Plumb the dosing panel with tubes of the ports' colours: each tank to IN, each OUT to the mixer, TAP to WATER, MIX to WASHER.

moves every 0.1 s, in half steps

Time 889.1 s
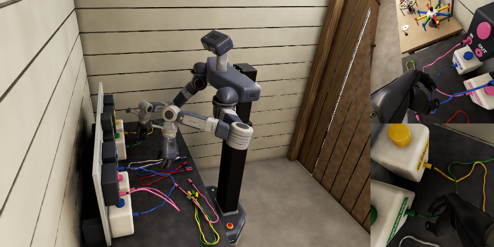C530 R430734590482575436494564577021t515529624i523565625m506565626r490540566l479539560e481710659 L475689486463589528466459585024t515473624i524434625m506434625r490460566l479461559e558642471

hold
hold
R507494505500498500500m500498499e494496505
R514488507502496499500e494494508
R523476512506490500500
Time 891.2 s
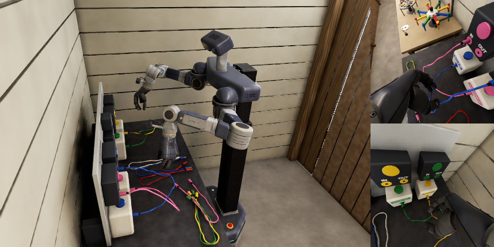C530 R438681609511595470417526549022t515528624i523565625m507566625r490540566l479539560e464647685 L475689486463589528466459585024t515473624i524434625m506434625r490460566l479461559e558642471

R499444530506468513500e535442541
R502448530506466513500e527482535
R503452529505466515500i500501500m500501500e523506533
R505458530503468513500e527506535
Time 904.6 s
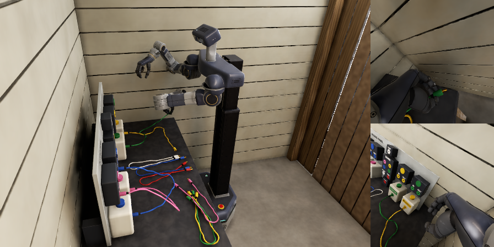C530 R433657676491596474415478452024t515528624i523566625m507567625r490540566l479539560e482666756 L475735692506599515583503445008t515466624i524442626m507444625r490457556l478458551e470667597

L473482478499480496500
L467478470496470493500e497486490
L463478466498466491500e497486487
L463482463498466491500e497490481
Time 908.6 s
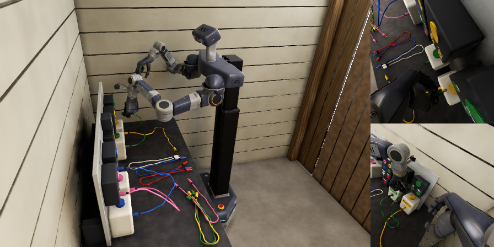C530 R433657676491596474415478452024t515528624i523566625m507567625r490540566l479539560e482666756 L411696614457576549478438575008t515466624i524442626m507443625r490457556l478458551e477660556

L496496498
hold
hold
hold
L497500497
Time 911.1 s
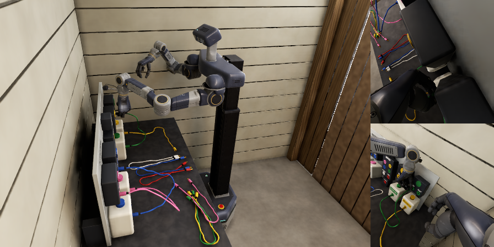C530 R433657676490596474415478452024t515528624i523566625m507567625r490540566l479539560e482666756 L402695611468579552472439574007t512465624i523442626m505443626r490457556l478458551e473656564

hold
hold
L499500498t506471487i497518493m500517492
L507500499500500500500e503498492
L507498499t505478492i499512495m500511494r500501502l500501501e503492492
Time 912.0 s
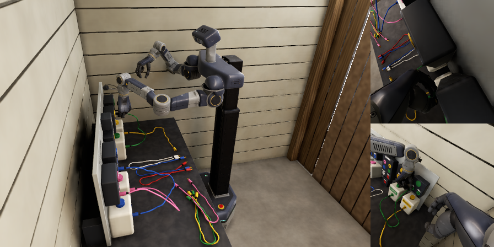C530 R433657676491596474415478452024t515528624i523566625m507567625r490540566l479539560e482666756 L402695612468579552472439575014t515468624i524438625m507438625r490460563l479461557e473655563

Li500497500m499497500r500500502
Lt500501500i500499500r500500502l500500501
Li500501500m500501500l500500501
L510500502501496504500
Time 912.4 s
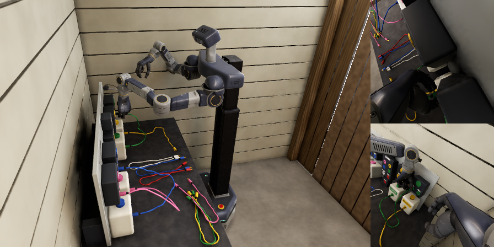C530 R433657676491596474415478452024t515528624i523566625m507567625r490540566l479539560e482666756 L402695612467579552472439574020t515471624i524436625m506436625r490460566l478461559e473655563

L518502506501494507500t500498500i500502500m500502500
L525502508502490509500t500493498i499503499m500503499r500500499l500500499
L526502509503488510500t500498500i500501500m500501500r501500500l501500500
L518504508502492509500t500493498i499503499m500503499r500500499l501500499
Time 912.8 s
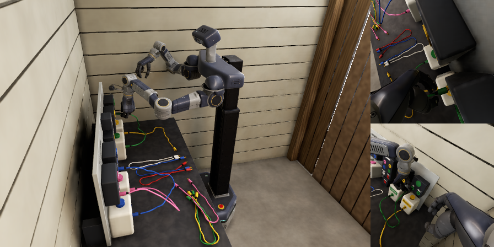C530 R433657676491596474415478452024t515528624i523566625m507567625r490540566l479539560e482666756 L406695613459576551471437572014t515467623i523438625m506438625r490460565l478461559e475658559

Lt501485495i499508498m500508497r500500497l501499498
Lt500498500i500501500m500501500r499500500l500500501
Lt501492498i500504499m500505499r500500499l500500499
Lt502482493i499508497m499510496r500499497l500500498
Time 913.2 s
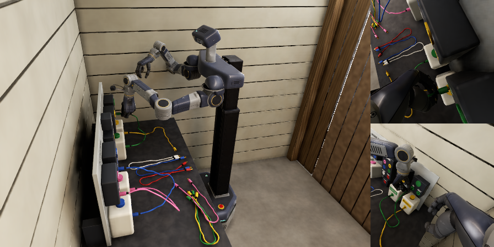C530 R433657676491596474415478452024t515528624i523566625m507567625r490540566l479539560e482666756 L407696614457575550471436571004t516461622i523442624m506441624r490460564l479461558e475659558

Lt503477490i498512496m499513494r500500497
Lr500500497l501499497
Lt503478490i498512496r500500497
Lt503477489m499513494l501499498
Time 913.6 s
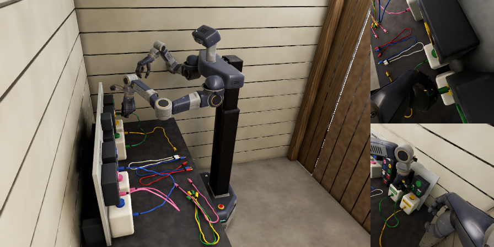C530 R433657676491596474415478452024t515528624i523566625m507567625r490540566l479539560e482666756 L407696614457575550471436571002t515460622i523442624m506442624r490459560l479460555e475659558

Li498513495r500499497l500500498
Lt503476489l500500498
Lm500514494r500499497l500500498
Li499513495l500499498
L502500499t505471485i498516493m500516491
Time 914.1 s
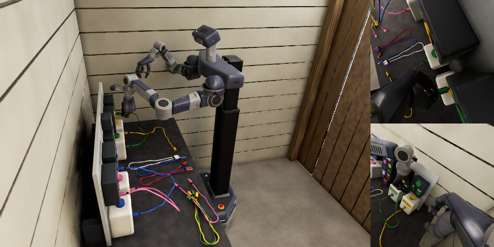C530 R433657676491596474415478452024t515528624i523566625m507567625r490540566l479539560e482666756 L407696614457575550471436571002t515460622i522443624m504443625r490458557l478459552e475659558

L493500495t506465480i498519491m500519489r499499499
L488500492t506464479i497520491m502519489
L478498487r500499499
L463496484t506464479i492518493m500520489
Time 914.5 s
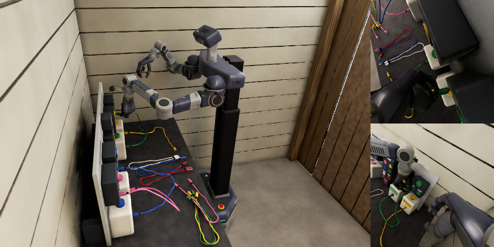C530 R434657676490596474415478452024t515528624i523566625m507567625r490540566l479539560e482666756 L407696613459576550470437571000t515459622i528446624m504444624r490458556l478459551e475659559

L454496484
L449496483t506463478i492517492
Lt506462478i491517492m499520489
L453500485499496508500t506465480m499518490
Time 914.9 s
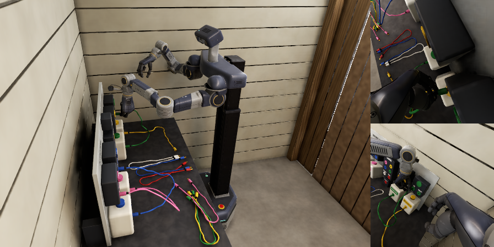C530 R435656676490596474415478452024t515528624i523566625m507567625r490540566l479539560e482666756 L405695613460576551470436571000t515459623i527446625m506446624r490457556l478459551e474658561

L456504485t506470484i494517493m499516492
Lt504471486i492513495m499514492r500500501
Lt503475489i494512495m498511494l500500501
L468508488t504481493i498511496m500508497r500500502l500500502
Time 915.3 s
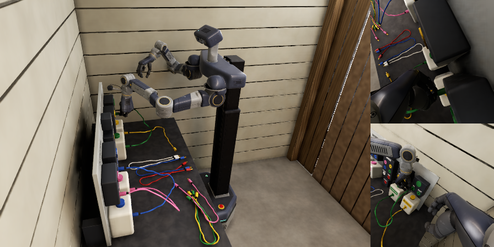C530 R435656676490596474415478452024t515528624i523566625m507567625r490540566l479539560e481666756 L404695613459576551471436571000t512459623i522445625m502448624r490458556l478459551e474658561

L478506490500498503500t504486495i500508497m504506498r500501503l501501502
L491506492500498500500t503492498i500506498m502503499l501501502
L503506497t502495499i500504499m501502500r500501503l501501502
L510504499502500499500t501496499i499503499m500501500
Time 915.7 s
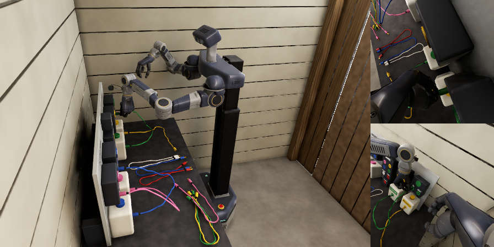C530 R433657676491596474415478452024t515528624i523566625m507567625r490540566l479539560e482666756 L405695613459576550470436571001t516461624i524445625m506446626r490459560l479460554e475659559

L510502499t500499499i499499499m500499499r500501504l500501503
L510502499t499506500i500493500m500493499r500501505l500501504e499496498
Lt499508500i501491500m500491499r500501505l500501504
Lt499509500i500492500r500500502l500500502
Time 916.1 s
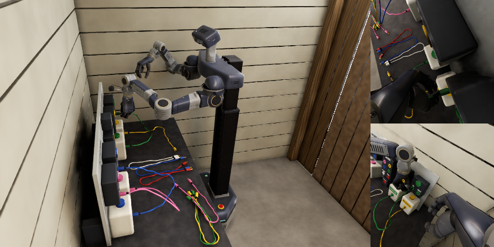C530 R433657676491596474415478452024t515528624i523566625m507567625r490540566l479539560e482666756 L406696613459576551470436571011t515466624i524440625m506440625r491460565l479461558e475658558

L504498499500500500500i500496500r500500501l500500501
Lt500502500
hold
L504496499t500499500
L509494498
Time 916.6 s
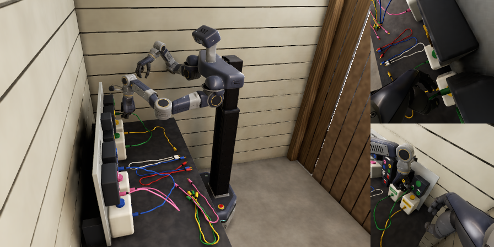C530 R433657676491596474415478452024t515528624i523566625m507567625r490540566l479539560e482666756 L407695613460576551470436571020t515471624i524436625m506436625r491460566l479461559e475658558

L517490496498500501500
L532484494
L538482492500500503500
L533484493500500503500
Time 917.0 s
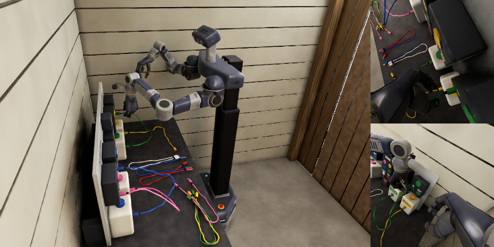C530 R433657676491596474415478452024t515528624i523566625m507567625r490540566l479539560e482666756 L411693612459576550470437571020t515471624i524436625m506436625r491460566l479461559e477658555

L525490495498500501500
L511494498
hold
hold
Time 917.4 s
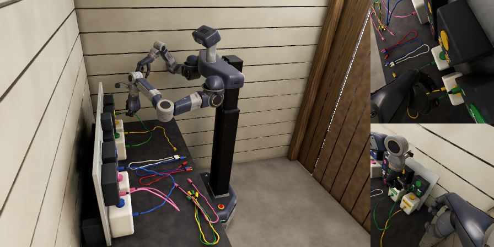C530 R433657676491596474415478452024t515528624i523566625m507567625r490540566l479539560e482666756 L415691611458576550471437572020t515471624i524436625m506436625r491460566l479461559e478658553

hold
R497500487 L510496499500502500500
R488502471 L520492499497506500500
R480506446502502499500 L531486497494512500500
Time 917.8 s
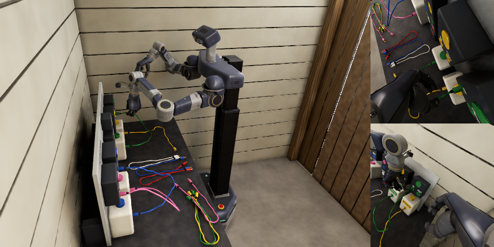C530 R431657673491596474415478452024t515528624i523566625m507567625r490540566l479539560e479665755 L417690612459576550472438573020t515471624i524436625m506436625r491460566l479461559e478658553

R479510423503502497500 L537480494493520498500e507480486
R489516407503502497500 L541478489489528496500e512460477
R501522399503502497500 L544480484486532496500i500499500e518440474
R512526397503502497500e436466441 L544482478487534498500e527434467
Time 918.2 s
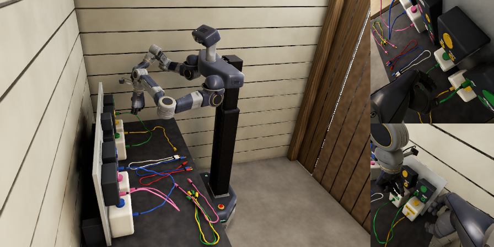C530 R428661654493597476414482452024t515528624i523566625m507567625r490540566l479539560e466658745 L425687610470581550486444582020t515471624i524436625m506436625r491460566l479461559e481650548

R518528401e443470436 L542480472487534498500e531436468
R526532404502502499500e447476432 L541480468486534499500e535442467
R533540409503502497500e450482427 L540484463484534500500t500501500m500499500e535464467
R536544413e455488423 L539484459484534500500e535480467
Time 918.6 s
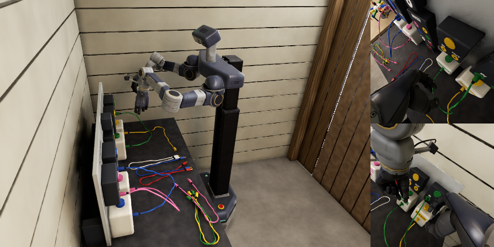C530 R432668635494597478413484453024t515528624i523566625m507567625r490540566l479539560e454652730 L433683604482586548505452588020t515471624i524435625m506436625r491460566l479461559e488638540

R539546417502502499500e461494420 L538484455486534502500e538488465
R546550421502502499500e465498419 L539484451487534503500e546490461
R552556429503502497500e471502417 L540484448487536503500
R557560438 L538486446485536505500
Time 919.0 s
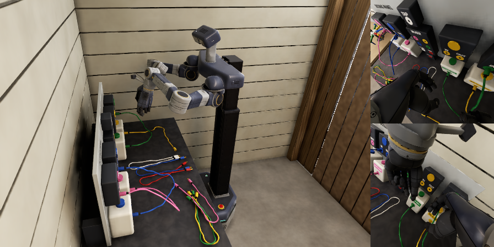C530 R442681616496598480412487454024t515528624i523566625m507567625r490540566l479539560e446651712 L443680592494591541532463587021t515472624i524435625m506435625r491460566l479461559e499636532

R557564446500502497500 L536486443485534505500e547526460
R560568456502502496500 L536486440487534506500e554536456
R564572464503502497500 L536488440488534508500i500499500m500499500e566532457
R566574475503502497500 L536488438488534508500e580516461
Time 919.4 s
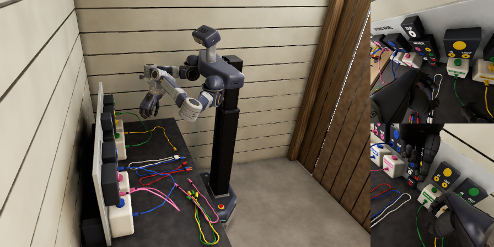C530 R455696605498598482411490455024t515528624i523566625m507567625r490540566l479539560e443655696 L450677578499595532556474579022t515472624i524435625m506435625r491460566l479461559e512641522

R568576487 L535488436489534509500e589514466
R566580497503502497500 L535488436488534510500e597516469
R564580504502502496500 L533488437488534510500t500501500e597526475
R562580510502502496500 L533490437491534511500e596536483
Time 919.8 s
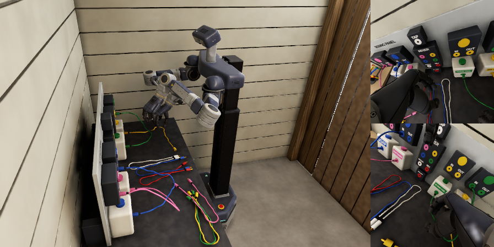C530 R470713603500599484410492456024t515528624i523566625m507567625r490540566l479539560e444664684 L458675563499597524576485563022t515472624i524434625m506434625r491460566l479461559e533645515

R558580516503502497500 L530490437492536512500
R551574517503502497500 L530490437492536512500
R541568515 L532490439492534512500
R530558511502502499500e511532485 L530492440492534512500
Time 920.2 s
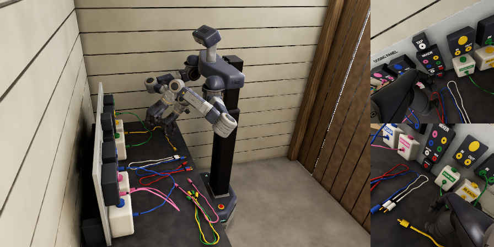C530 R481730606501599485410495457024t515528624i523566625m507567625r490540566l479539560e448675678 L464673548496598520591496542023t515472624i524434625m506434625r491460566l479461559e552657515

R524548506e510522484 L527492443493536514500
R515532503502500499500 L526492444496536514500
R508520503 L526492444496534514500
R503508503 L524494448496534514500e526536515
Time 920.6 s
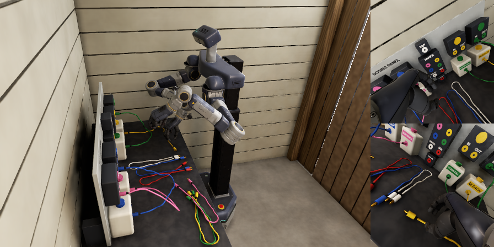C530 R484738606502599486409496458024t515528624i523566625m507567625r490540566l479539560e449679676 L469672537491598519598506520023t515472624i524434625m506434625r491460566l479461559e562670518

L522494452496534514500e516532513
R501498502 L520494456499534514500e503530510
L520494459499536514500
L517496464499536514500
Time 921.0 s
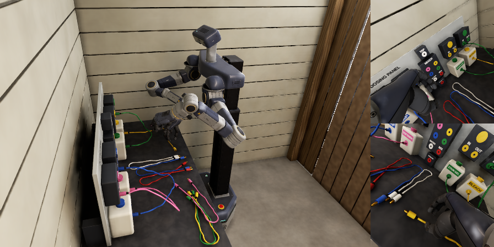C530 R484738606502599486409496458024t515528624i523566625m507567625r490540566l479539560e449679676 L474670524485597521598518490023t515472624i524434625m506434625r491460566l479461559e564676521

L514496470502534514500
L512496474503532513500
L510496478502530511500
L508496485501522510500
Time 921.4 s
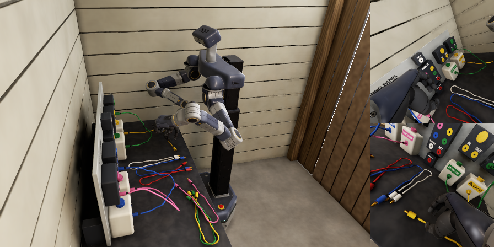C530 R484738606502599486409496458024t515528624i523566625m507567625r490540566l479539560e449679676 L476670518481594527590528467023t515472624i524434625m506434625r491460566l479461559e560679521

L506498492500512506500
L504498499
L503498500500502500500
hold
